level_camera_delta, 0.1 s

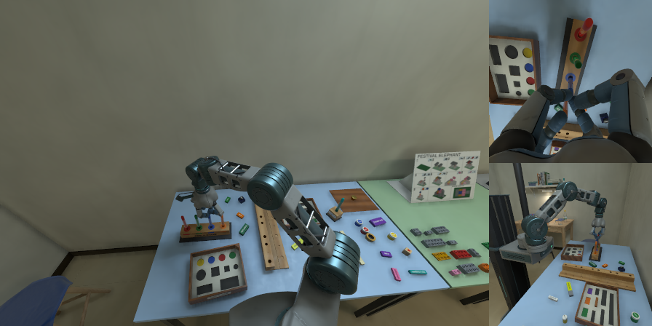R -167 643 454, 0 100 0, 47 0 88, 0, tips 0 -8 157, 21 0 124, 0 8 156, -21 0 125. Base. Camera 1568, 0 61 79, 100 0 0

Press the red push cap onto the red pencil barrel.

R500500500500500500500t500501500i500500500m500497499r499500500 B500500500
